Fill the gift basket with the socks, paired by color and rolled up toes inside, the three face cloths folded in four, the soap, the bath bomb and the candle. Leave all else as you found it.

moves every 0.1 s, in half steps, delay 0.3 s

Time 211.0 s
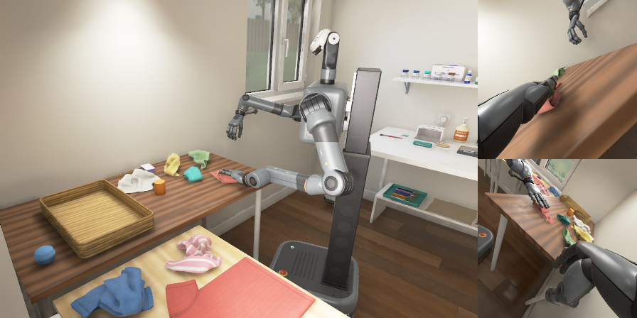C521 R498637700500600500443500418040t517518624i526576624m506575625r485575621e593598698 L499668581472588537554547430027t558397574i533360600m506348602r478356597e589616489

L497506501
L497508503
L496510505
L496508505
L495502507
L494500509
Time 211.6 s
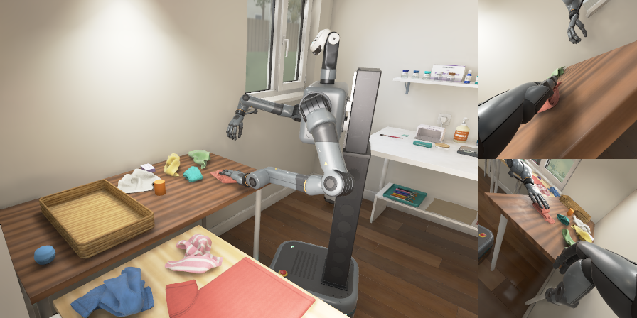C521 R498637700500600500443500418040t517518624i526576624m506575625r485575621e593598698 L498669582472588537554547430027t558397574i533360600m506348602r478356597e588617490

L493500508
L493500508
L492500510
L494500510
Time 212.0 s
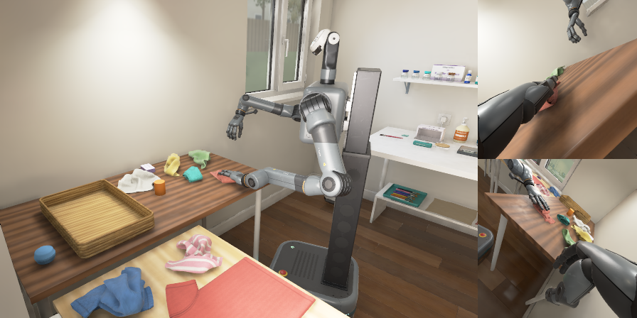C521 R498637700500600500443500418040t517518624i526576624m506575625r485575621e593598698 L497670583472588537554547430027t558397574i533360600m506348602r478356597e587618491

L494500509
L494498509
L492498510
L492500510
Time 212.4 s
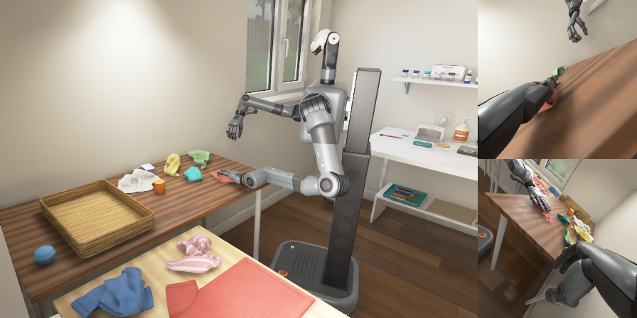C521 R498637700500600500443500418040t517518624i526576624m506575625r485575621e593598698 L496670585472588537554547430027t558397574i533360600m506348602r478356597e586619493

L494500509
L494500509
L493500508
L493500508
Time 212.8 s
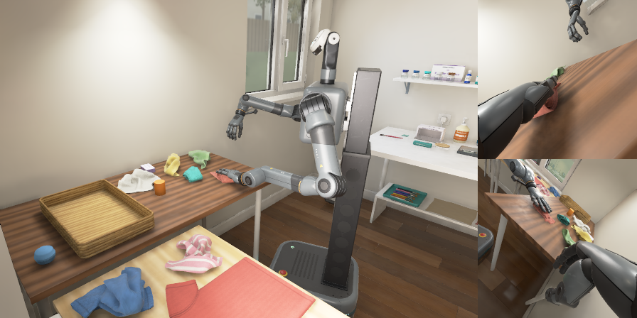C521 R498637700500600500443500418040t517518624i526576624m506575625r485575621e593598698 L494670587472588537554547430027t558397574i533360600m506348602r478356597e584621495

L494500510
L494500510
L494500509
L493500508i500497496
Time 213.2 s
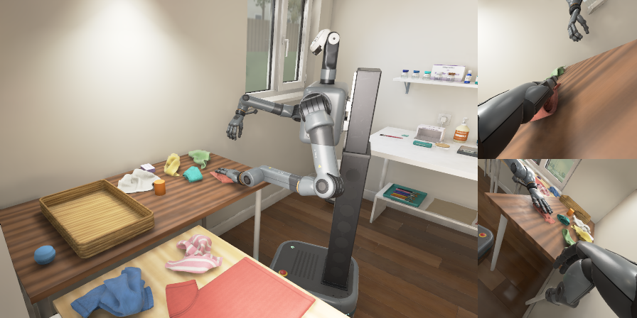C521 R498637700500600500443500418040t517518624i526576624m506575625r485575621e593598698 L492670589472588537554547430027t558397574i533360600m506348602r478356597e583622497

L493500508
L494500509
hold
hold
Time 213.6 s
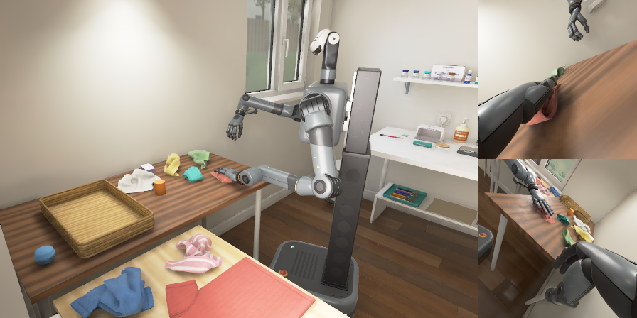C521 R498637700500600500443500418040t517518624i526576624m506575625r485575621e593598698 L491670591471588537554547430027t558397574i533360600m506348602r478356597e582623498

hold
hold
hold
L500502500
L500506500
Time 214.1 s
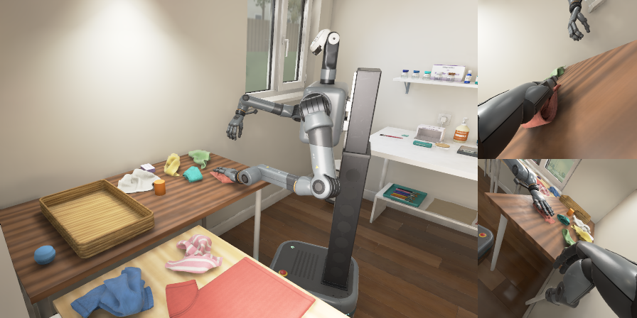C521 R498637700500600500443500418040t517518624i526576624m506575625r485575621e593598698 L490670592472588537554547430027t558397574i533359599m506348602r478356597e581624499

L500506500
L498506499
L498506499
L500506500
L500506500
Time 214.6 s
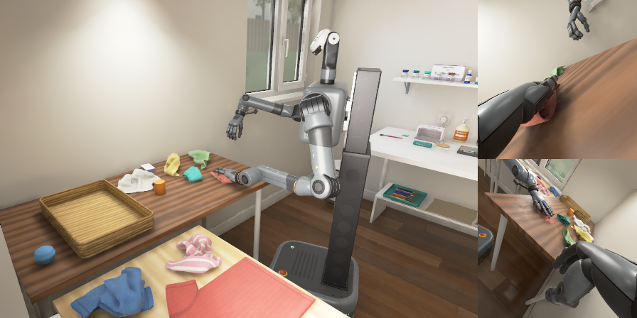C521 R498637700500600500443500418040t517518624i526576624m506575625r485575621e593598698 L490671592472588537554547430027t558397574i533359599m506348602r478356597e581624500

L500506500
hold
hold
hold
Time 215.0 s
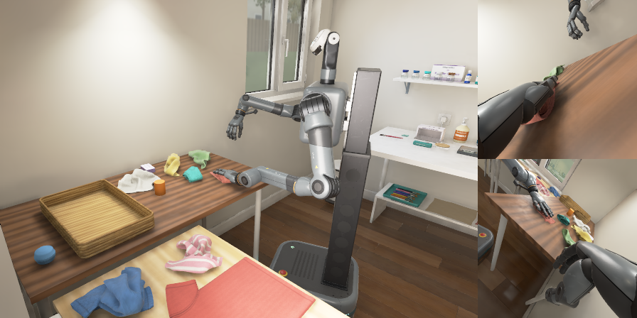C521 R498637700500600500443500418040t517518624i526576624m506575625r485575621e593598698 L490672592471588537554547430027t558397574i533359599m506348602r478356597e581624500

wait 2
L499502502500502500500
L499504504
L496504505
L495502507
L493500508
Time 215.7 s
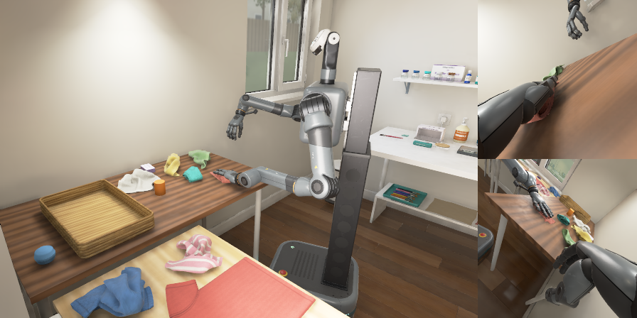C521 R498637700500600500443500418040t517518624i526576624m506575625r485575621e593598698 L490673593472588538553547429027t558397574i533359599m506348602r478356597e580624499

L492500510
L492500510
L494500510
L494500509e500506515
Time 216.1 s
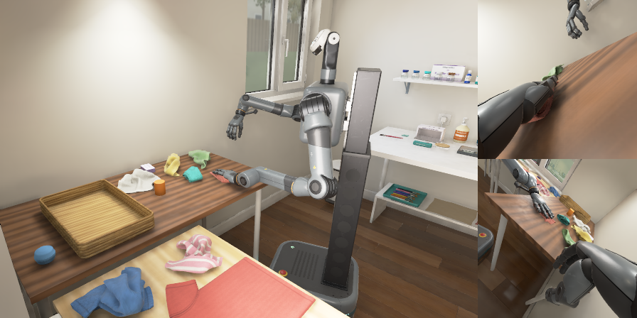C521 R498637700500600500443500418040t517518624i526576624m506575625r485575621e593598698 L489673594472588538553547429027t558397574i533359599m506348602r478356597e579625501

L494500509
L492500510
L492500510
L493500508
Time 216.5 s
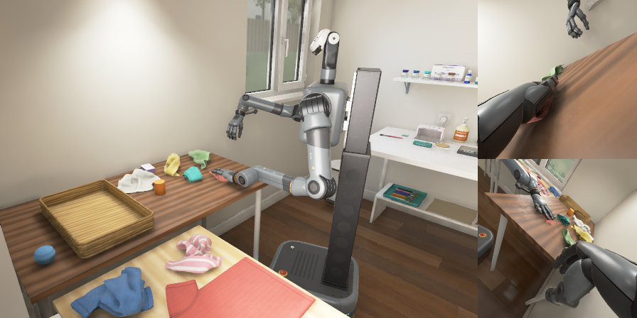C521 R498637700500600500443500418040t517518624i526576624m506575625r485575621e593598698 L487673596472588538553547429027t558397574i533359599m506348602r478356597e578626503

L494500509
L494500509
L494500510
L492500510
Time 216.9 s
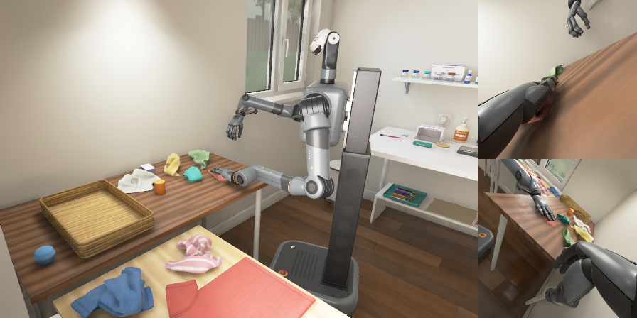C521 R498637700500600500443500418040t517518624i526576624m506575625r485575621e593598698 L486673599472588538553547429027t558397574i533359599m506348602r478356597e576627506

L492500510
L493498508
L496498505
hold
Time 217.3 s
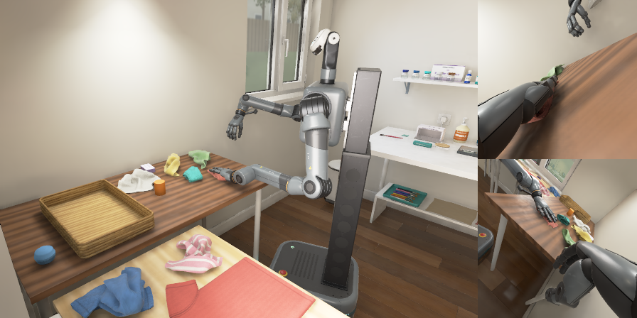C521 R498637700500600500443500418040t517518624i526576624m506575625r485575621e593598698 L484673601472588538553547429027t558397574i533359599m506348602r478356597e575628508

hold
L500488500
L500476500500498500500
L500470500
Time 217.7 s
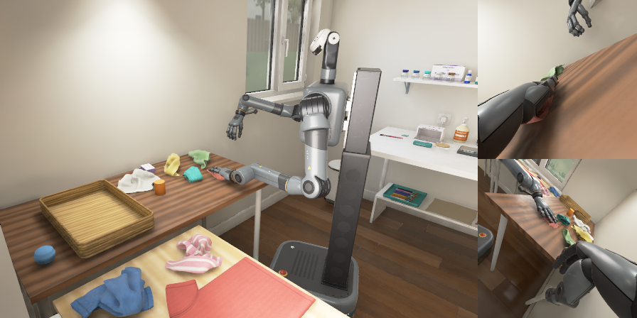C521 R498637700500600500443500418040t517518624i526576624m506575625r485575621e593598698 L483673601472588538553547429027t558397574i533359599m506348602r478356597e574628508

L503468499
L507458494
L509446488
L510440487
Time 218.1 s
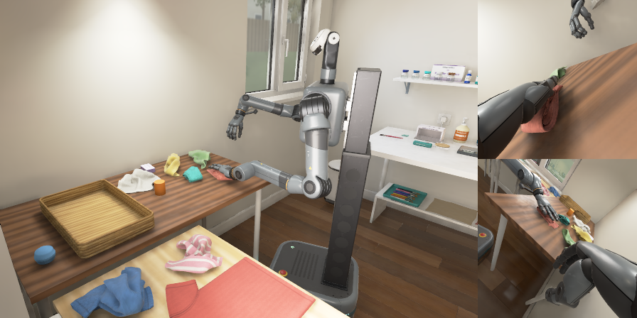C521 R498637700500600500443500418040t517518624i526576624m506575625r485575621e593598698 L483668601471588537554547430027t558397574i533359599m506348602r478356597e575628509

L510440487
L511440487
L511440487
L512440485
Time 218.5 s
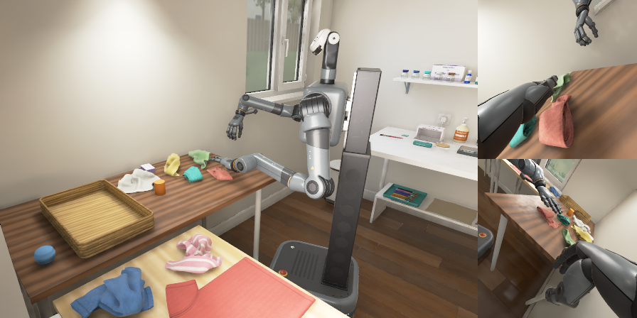C521 R498637700500600500443500418040t517518624i526576624m506575625r485575621e593598698 L485655599471588537554547430027t558397574i533359599m506348602r478356597e577627505

L510446487
L506466491
hold
L500498500
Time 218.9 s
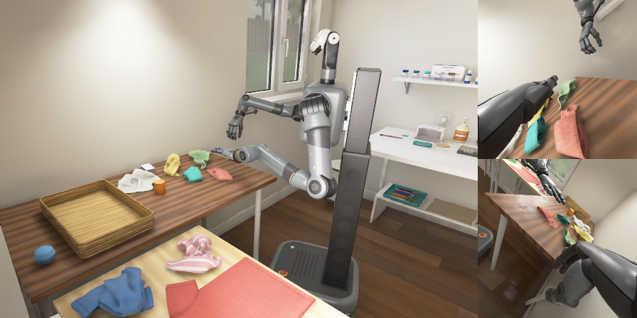C521 R498637700500600500443500418040t517518624i526576624m506575625r485575621e593598698 L488643596471588537554547430027t558397574i533359599m506348602r478356597e578625502

hold
Li500500499
Lt510507504i499505505m500502502
Lt522532520i498515513m500511510r501505505
Lt514562538i498520516m500527518r502516514
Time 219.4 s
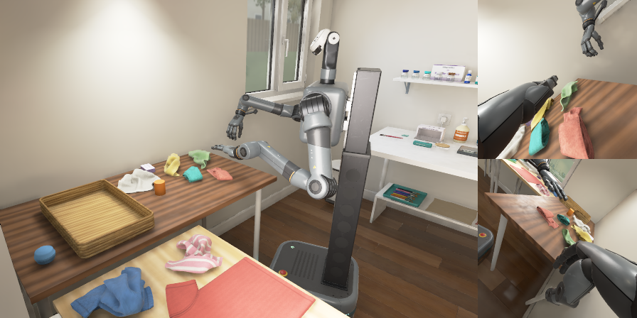C521 R498637700500600500443500418040t517518624i526576624m506575625r485575621e593598698 L488641595471588537554547430027t558397574i533359599m506348602r478356597e578625501

Lt480586545i497526516m500533518r503526519
Lt446584531i498519510m500529512r503528517
Lt445558512m500519505r502520510
Lt468531499m500511502r501512505
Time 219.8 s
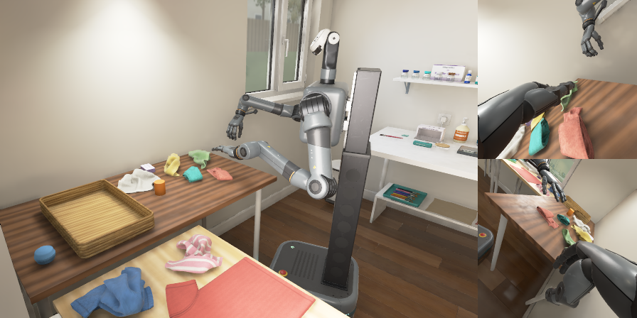C521 R498637700500600500443500418040t517518624i526576624m506575625r485575621e593598698 L488641595471588537554547430049t578438601i531378616m506366616r479366607e578625501

Lt487514497
Lt493505498
Lr500501500
Lt497497501i500503501m500504500r500504500
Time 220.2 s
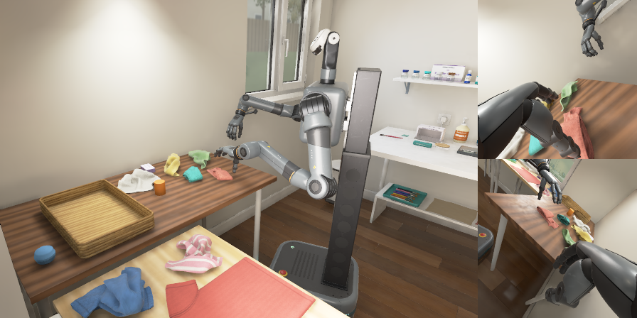C521 R498637700500600500443500418040t517518624i526576624m506575625r485575621e593598698 L488641595471588537554547430096t523510623i529394623m506392624r482391621e578625501

L500504500499500497500t499493502i500502501m500502500
L500510500t500489503i500504501m500503500r501506500
L499512497496500499500t500497501i500503501m500505500r500503500
L499510497496500499500t500498500m500502500r500505500
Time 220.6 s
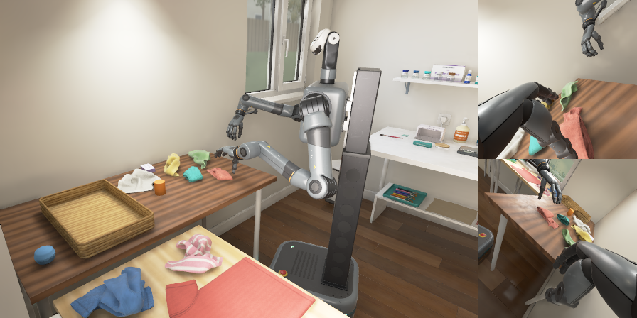C521 R498637700500600500443500418040t517518624i526576624m506575625r485575621e593598698 L488641595472588537554547430096t517511622i529395624m506395624r482395621e578625501

L501510498497500497500t500493501i500502500m500503500r500504500
L501512498497500497500t500497499i500502499m500505500r500504500
L498510499497500497500t500498499i500502499r500504500
L498510499496500499500t500500499i500502498m500507500r500505500
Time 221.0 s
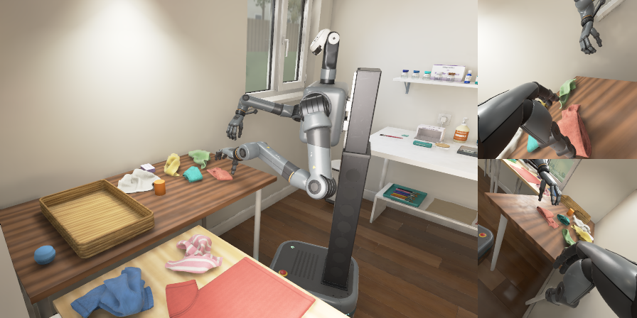C521 R498637700500600500443500418040t517518624i526576624m506575625r485575621e593598698 L488643595474590535555544429087t517503624i528401626m506398624r483401621e577625501

L501510498496500499500t500497500i500504498m500505500
L501510498497500497500t500495500m500505500r500505500
L499510497497500497500i499506499m500505500r500505500
L498510499497500497500t500496500i500503500m500505500r500505500
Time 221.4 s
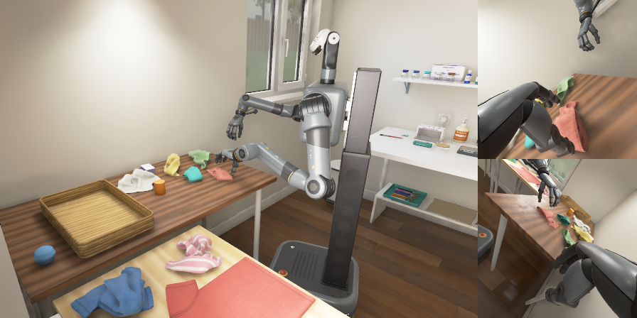C521 R498637700500600500443500418040t517518624i526576624m506575625r485575621e593598698 L488646594475591533555541428078t517500624i528407627m506405624r483406621e577625501

L500514500496500499500t500496500i500504500m500505500r500505500
L500516500496500499500t500496500i500504500m500505500r500505500e505504509
L501518498t500496500m500504500
L500516500499500497500t500496500m500501500r500503500
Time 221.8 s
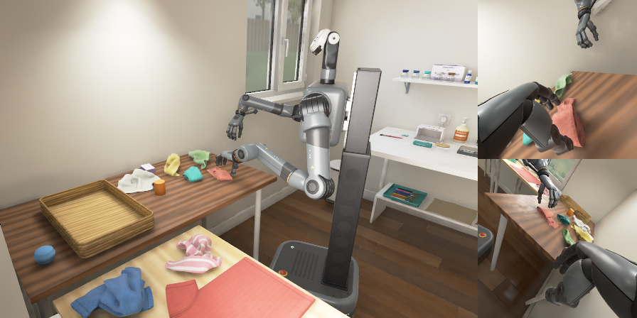C521 R498637700500600500443500418040t517518624i526576624m506575625r485575621e593598698 L488648594477592531556538427067t517495624i527413625m506411624r484412621e576625501

L500518500497500497500t499499500i500501500m500502500
L500518500t500498500i500502500r500502500
L500518500498500499500t500492500i500505500m500503500
L500514500498500499500t500498500i500501500m500501500
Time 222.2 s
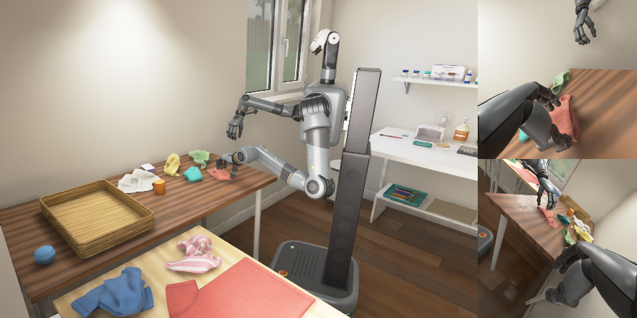C521 R498637700500600500443500418040t517518624i526576624m506575625r485575621e593598698 L488652594479593529557536426059t517491624i527416625m506415624r484416621e576626502

L500508500t500491500i500505500m500503500r500505500
Lt500502500i500499500m500501500r500500499
Lr500499500
hold
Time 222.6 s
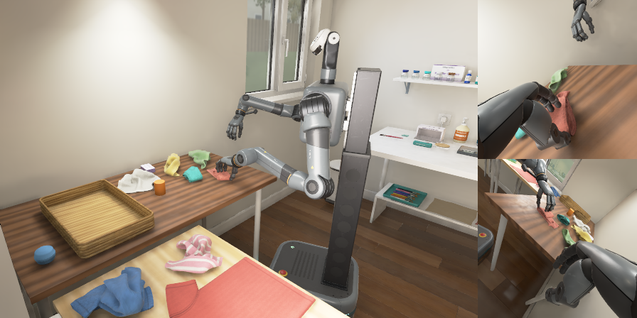C521 R498637700500600500443500418040t517518624i526576624m506575625r485575621e593598698 L488655594479594528557534425052t517486624i527419625m506417624r484418621e576626503

hold
L500504500495500496500t500499500r500504500
L498506499490500492500t500492500i500504500m500502500r501506500
L497506501488500491500t501485498i499508499m500504499
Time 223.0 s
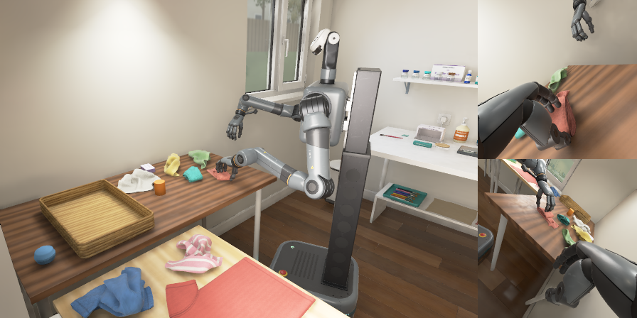C521 R498637700500600500443500418040t517518624i526576624m506575625r485575621e593598698 L488655594479594528557534425053t517488624i527419625m506418624r484418621e576626503

L497506501490500494500t501481497i499511499m500506499r500504500
L497504501t501483496i499511498m500507499r500505500
L497502503502500501500t500488498i499509499m500508500r501506500
L499502504503500503500t500492499i499507499m500507500r501507500
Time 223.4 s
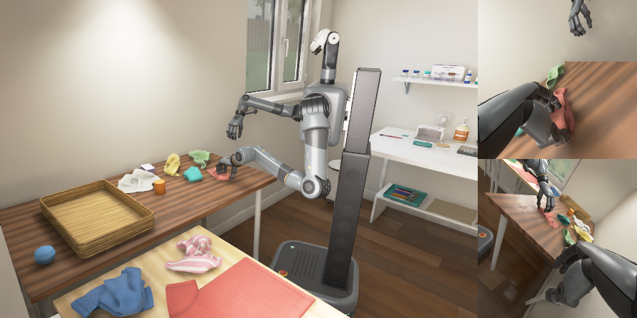C521 R498637700500600500443500418040t517518624i526576624m506575625r485575621e593598698 L488657594484596521559526423039t518478623i526424624m506421624r485423621e573627504

L499502502505500504500t500494499i500506499m500506499r501506500
L499502504505500504500t500495498i500506499m500506499r501506500
L497502503505500504500t500495499m500505500r500505500
L497500503505500504500t500496499i500505499m500504500r500504500
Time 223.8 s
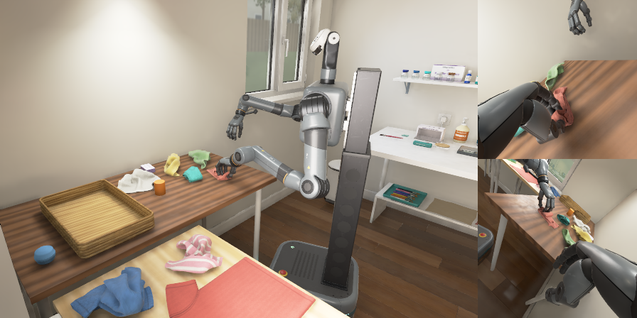C521 R498637700500600500443500418040t517518624i526576624m506575625r485575621e593598698 L487657595483596521558527423014t518463620i525435623m506430624r485430621e572627505

L497500501505500504500t500496499m500503500r500503500
L499502502505500504500t501495499i500506499m500504500r500504500
L499502504505500504500
L499502504507500505500t501494499
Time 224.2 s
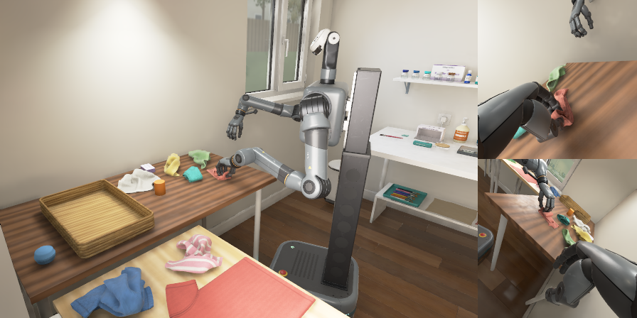C521 R498637700500600500443500418040t517518624i526576624m506575625r485575621e593598698 L487657595481595525558532425007t518460620i525438623m506435623r486436621e574627505

L499502502509500506500t500493498i499507498m500503499r500503500
L498502499510500506500m500503499
L498502499510500508500m500503499
L500502500510500508500t501493497i499508498r500502500
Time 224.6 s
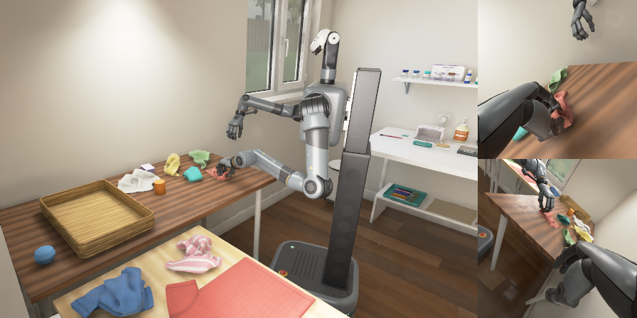C521 R498637700500600500443500418040t517518624i526576624m506575625r485575621e593598698 L486657596477592530556538427004t518459620i525439623m506438623r486439621e576627504

L500502500510500506500
L499502502510500506500
L499502502508500507500t501492498m500503500
L500502500505500504500
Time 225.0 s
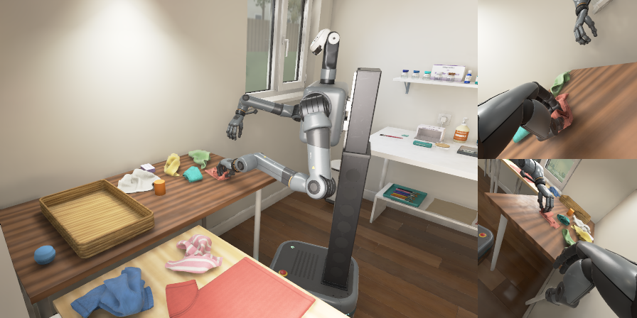C521 R498637700500600500443500418040t517518624i526576624m506575625r485575621e593598698 L486658596472589536554546429003t518459620i525439624m506439623r486441621e578626503

Lm500503499
Lt501491497i499509497m500504498r500502499
Li499510497
Lm500504499
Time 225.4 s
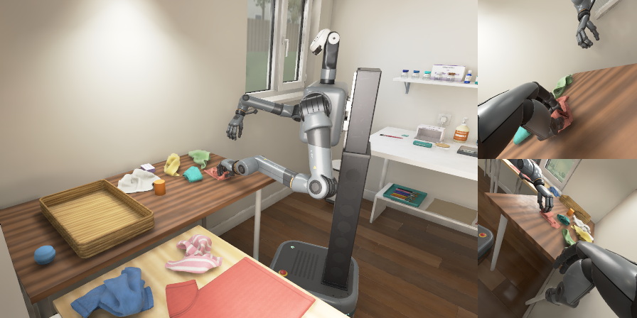C521 R498637700500600500443500418040t517518624i526576624m506575625r485575621e593598698 L486658597469586541552551432003t518459621i525439624m506440624r487443621e579625502

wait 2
Lt501490497
hold
Li499510497m500504498r500501500
Lt501490496i499511497m500505498
hold
L499500502r500501500
L496494505495500496500t501489496i499511496
L494486509490500492500r500501500
L492482510487498490500
L492480510487498490500
L494482509487498490500
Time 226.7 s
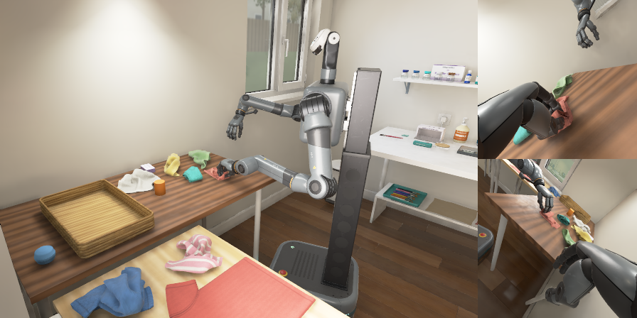C521 R498637699500600500443500418040t517518624i526576624m506575625r485575621e593598698 L485657597471588538553548431002t518459621i525440625m506440624r487445621e577626504

L494482509487498490500
L492484510485498488500
L489486513482498484500
L489488513482498484500
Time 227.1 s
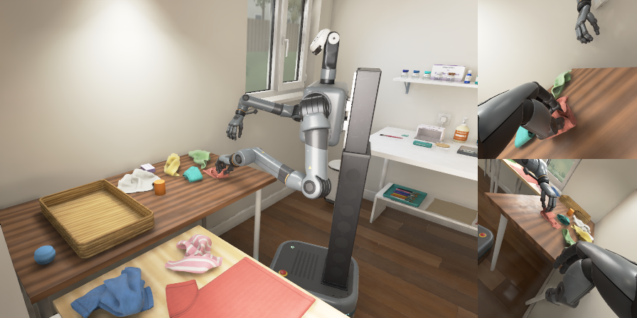C521 R498637700500600500443500418040t517518624i526576624m506575625r485575621e593598698 L484653599477593529558537427002t518459622i525440625m506441624r487445621e572628508

L490488513482498486500
L490488513482498486500
L489488513482498484500
L489488513482498484500
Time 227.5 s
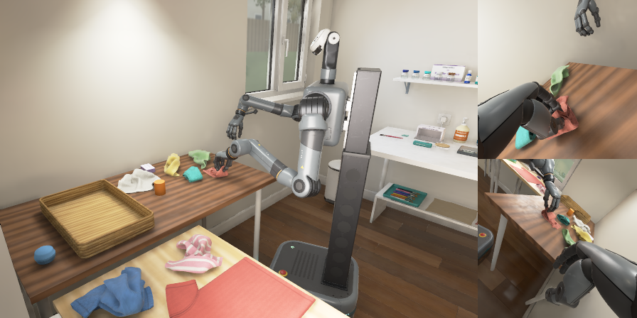C521 R498637700500600500443500418040t517518624i526576624m506575625r485575621e593598698 L482651601487598517562521424002t518459622i525440625m506441624r487445621e562630514

L489490513482498486500e452498539
L488492515482498484500
L488494515481498484500
L486496514481498484500
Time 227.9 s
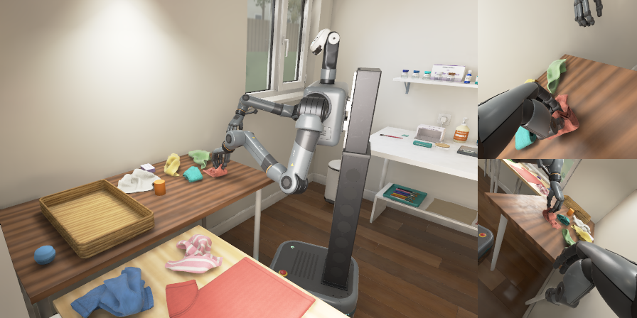C521 R498637700500600500443500418040t517518624i526576624m506575625r485575621e593598698 L480648603497600503564504424002t518460622i525440624m506441624r487445621e551629521

L486496514481498484500
L488496515481498482500
L488496515481498484500
L488496515481498484500m500504499
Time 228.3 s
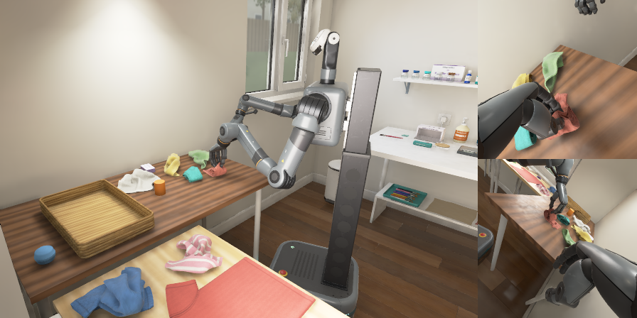C521 R498637700500600500443500418040t517518624i526576624m506575625r485575621e593598698 L478647606510599489565485425003t518460622i525440624m506441624r487445621e540627530

L488498515482498484500i499510497
L493498508491498490500t501487495
Lm500504498r500501500
L501500498500500500500i499511496
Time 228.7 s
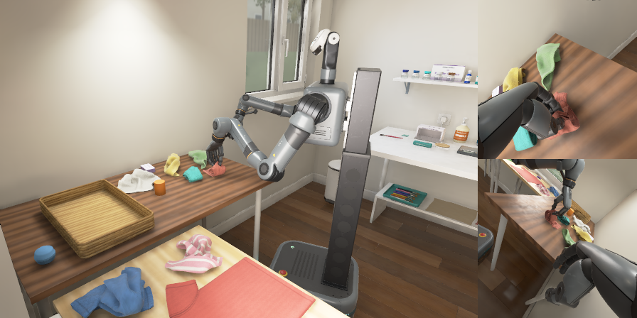C521 R498637700500600500443500418040t517518624i526576624m506575625r485575621e593598698 L476647608521595476563469429002t518460622i525441624m506441624r487445621e533623537

hold
L500500500
hold
L499500504498500499500
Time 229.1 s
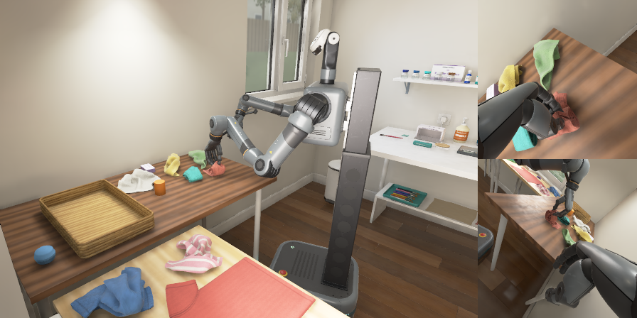C521 R498637700500600500443500418040t517518624i526576624m506575625r485575621e593598698 L475646609525593473562463431002t517460622i525441625m506442624r487446621e530622540

L491502512492500493500e472480511
L484504518485500488500e453466520
L479504520484500487500e452462528
L480504522484500485500e455458532
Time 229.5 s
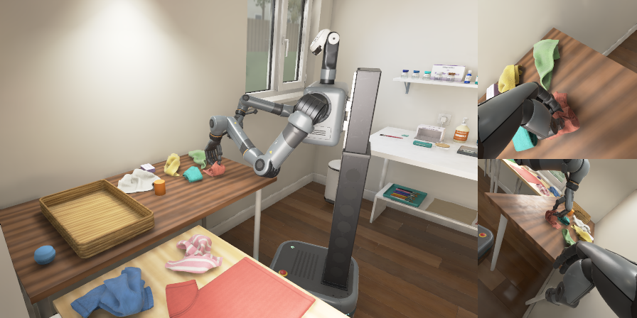C521 R498637700500600500443500418040t517518624i526576624m506575625r485575621e593598698 L475646609525593472562462431002t517460622i525441624m506442624r487446621e530621540

L481504521484500485500e456454534
L482504519485500488500e464458537
L484508518489500489500e473464535
L487510516491500490500e479468531
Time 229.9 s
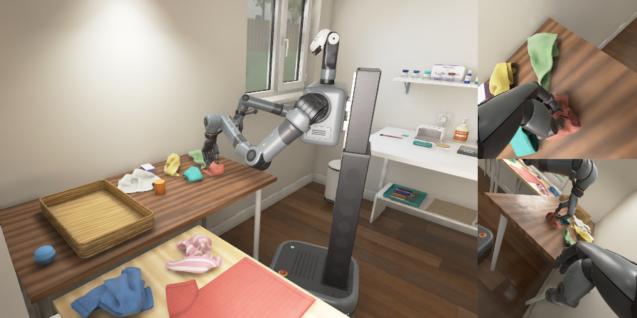C521 R498637700500600500443500418040t517518624i526576624m506575625r485575621e593598698 L471647613535586462558448437002t517460622i525441624m506442624r487446621e520613546

L488512515492500493500m500504499e483468528
L489512513492500493500e484466530
L489510513492500493500e487466533
L490512513492500493500e488464536
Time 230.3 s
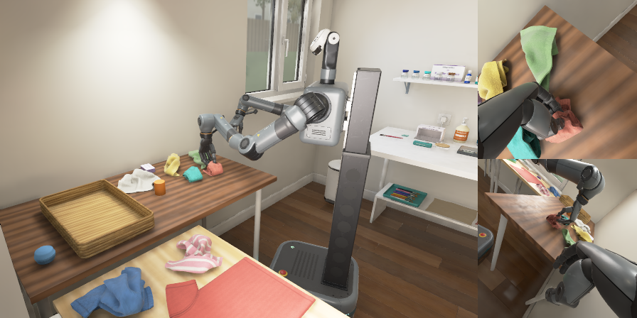C521 R498637700500600500443500418040t517518624i526576624m506575625r485575621e594598698 L468649617543577453552436443002t517460622i525441624m506442624r487446621e513603555

L490514513492500493500e492464538
L490514509493500495500t502486495e495468539
L492514510493500495500e501466546
L493510508495500496500e506466545
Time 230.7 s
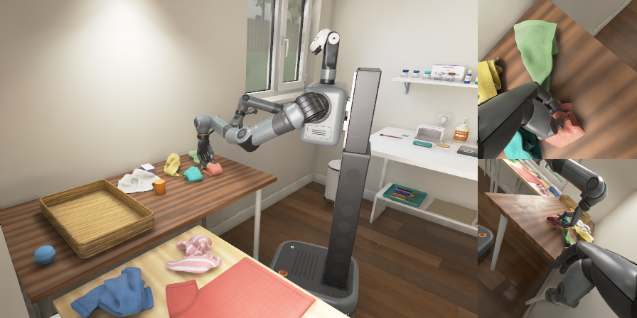C521 R498637700500600500443500418040t517518624i526576624m506575625r485575621e593598698 L466651619547572449548431447002t517460622i525441624m506442624r487446621e511597561

L496506505m500504498r500501500e502482527
hold
L501502498500500500500
hold
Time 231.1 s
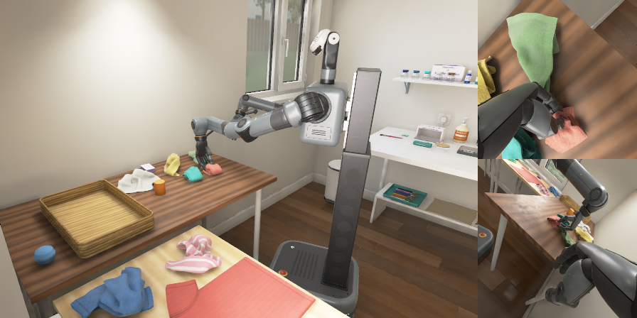C521 R498637700500600500443500418040t517518624i526576624m506575625r485575621e593598698 L464654621550567445545426451002t517460622i525441624m506442624r487446621e511589572

L500500500
hold
hold
hold
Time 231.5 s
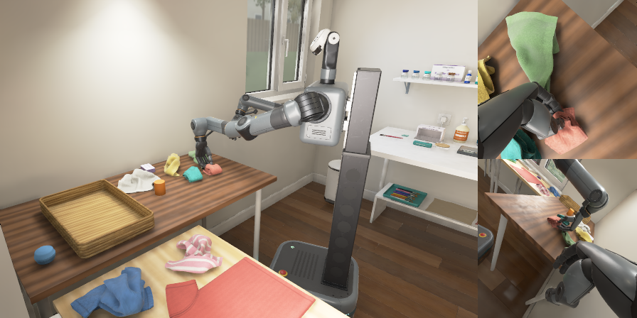C521 R498637699500600500443500418040t517518624i526576624m506575625r485575621e593598698 L464654621550567445545426451002t517460622i525441624m506442624r487447621e511589571

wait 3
L500500500505500504500
L498500499511500511500
L499502497513500511500t501490497i499508498m500503499r500498500
L501502498513500511500t500499499i500503499m500500499r500495500e496530451
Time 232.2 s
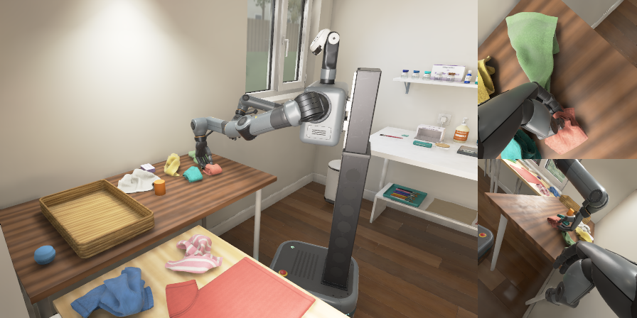C521 R498637700500600500443500418040t517518624i526576624m506575625r485575621e593598698 L464654621550567445545426451002t517460622i525441624m506442624r487447621e511589572

L501502498513500511500t500505501i500499500m500498501r499493500
L501502498513500510500t500507501i500498500m500497501r499494500
L500500500515500512500t500507501i500496500m500496501r500495500
L500498500516500515500t499506501m500497500
